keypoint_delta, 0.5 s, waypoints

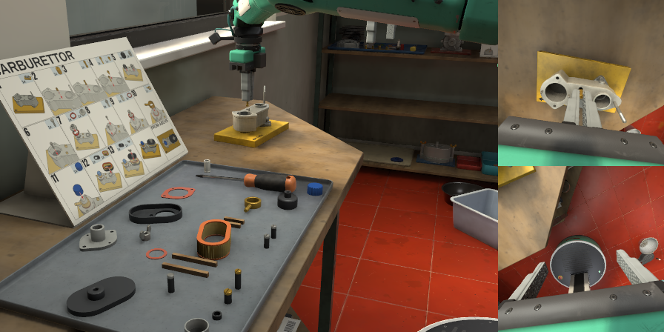R 337 145 1360, 0 100 0, 60 0 80, 110. L -1 298 1345, 0 100 0, 48 0 88, 6. Base. Camera 404, 0 34 94, 100 -1 0

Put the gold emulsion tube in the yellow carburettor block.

R500500500500500500500500500 L501503499496501495502501506 B500500500
